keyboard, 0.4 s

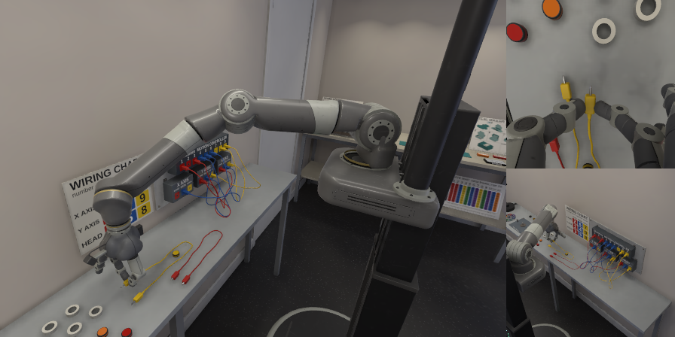R -336 643 595, 0 100 0, -85 0 52, 10, tips 0 -19 175, 30 101 174, 0 15 177, -30 103 173. Base. Camera 1523, 2 41 91, 100 -6 0

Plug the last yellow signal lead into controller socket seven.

> d25 r64 w28 k2 e2 j1 x10
